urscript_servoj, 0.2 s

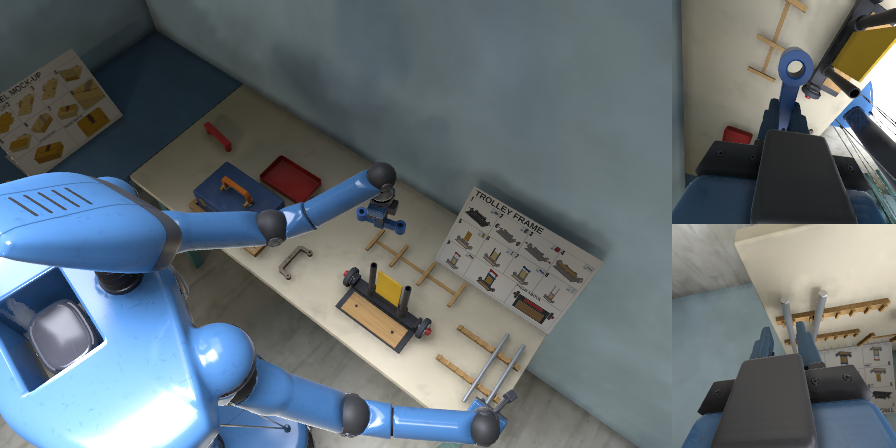R joints 45 36 59 25 -78 122, 586 -592 73, 48 10 -87, -20 98 0, 34. L joints -23 59 56 -1 -112 -41, 676 -33 278, 5 -1 -100, -90 -44 -4, 17. Torso joints 666. Base. Camera 68 -580 1593, 33 40 -85, 77 -64 -1
servoj([0.7870, 0.6276, 1.0270, 0.4351, -1.3700, 2.1247]) # right
rq_move(162) # right
servoj([-0.3985, 1.0368, 0.9806, -0.0106, -1.9623, -0.7173]) # left
rq_move(209) # left
set_torso([0.666])
set_base([0.000, 0.000, 0.0000])

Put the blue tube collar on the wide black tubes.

servoj([-0.4802, 1.0491, 0.9489, -0.0044, -1.9618, -0.7192]) # left
rq_move(255) # left
set_base([0.000, 0.000, -0.0002])
